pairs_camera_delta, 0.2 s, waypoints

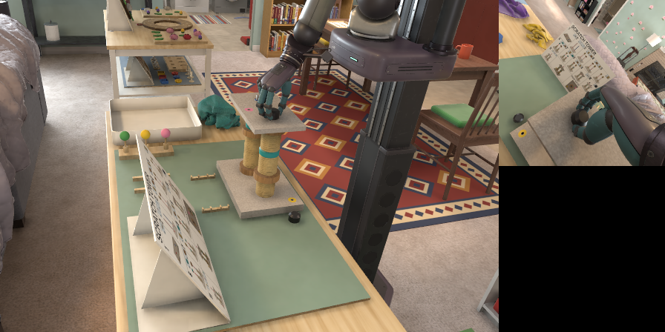R 68 -148 1161, -7 86 51, -75 29 -59, 28, tips 14 25 124, 24 68 125, 6 69 125, -10 43 56, -22 42 51. Base. Camera 773, 8 -86 -51

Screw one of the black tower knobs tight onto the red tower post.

position x=+0 y=-1 z=+1 rotation rx=-2.2 ry=+29.2 rz=+18.2 grip=-14 thumb thumb_x=+3 thumb_y=+19 thumb_z=-5 index index_x=-1 index_y=-8 index_z=-2 middle middle_x=+0 middle_y=-8 middle_z=-3 ring ring_x=+0 ring_y=-1 ring_z=+0 little little_x=+0 little_y=+0 little_z=+0 | base forward=+0 left=+0 turn_left=+0.0
